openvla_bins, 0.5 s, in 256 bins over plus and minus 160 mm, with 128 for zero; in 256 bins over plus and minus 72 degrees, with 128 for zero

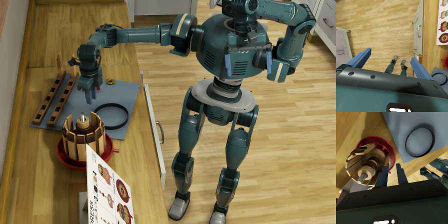R -296 -52 1631, -6 75 66, 35 -60 72, 24. L 252 -129 1315, 15 89 44, -97 5 23, 110. Base. Camera 2239, 7 -74 -67

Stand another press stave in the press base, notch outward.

90 67 207 132 86 91 56 128 128 128 128 128 128 255 128 128 128
